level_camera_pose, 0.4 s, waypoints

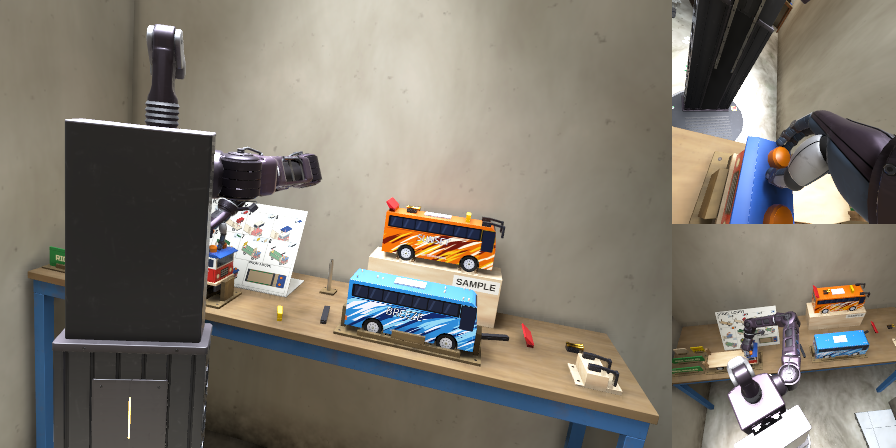R -326 408 1428, 0 100 0, -67 0 -74, 30, tips 13 18 104, 20 60 105, 6 61 105, -9 33 56, -18 33 50. Base. Camera 1358, 2 20 98, 99 -11 0
R419602607500600500433500426030t500500500i500500500m500500500r500500500l500500500 B500500500

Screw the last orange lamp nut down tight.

R419602607500600500474500403020t499505500i500496500m500495500
